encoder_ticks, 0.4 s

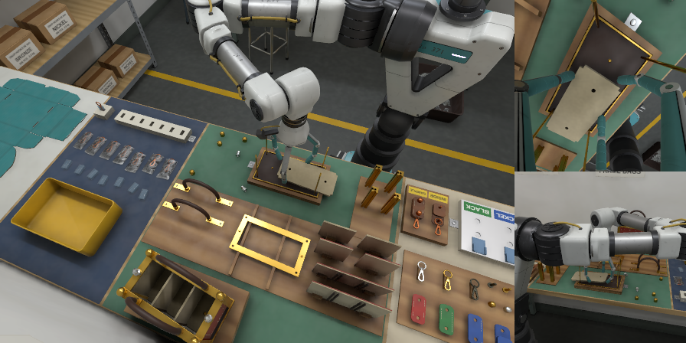R joints 103 73 -97 133 -90 87 49, 351 -238 35, 0 1 -100, -98 -19 0, 87, tips 0 -54 199, 33 20 199, -48 30 200. Torso joints 253. Base. Camera 773 -84 740, -44 -28 -86, -49 87 -4
3216,2878,941,3563,1020,3037,2608,87,0,-54,199,33,20,199,-48,30,200,253,0,0,2048

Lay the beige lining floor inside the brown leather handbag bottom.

3212,2894,945,3529,1023,3040,2483,72,0,-46,199,33,20,199,-39,20,199,253,0,0,2048
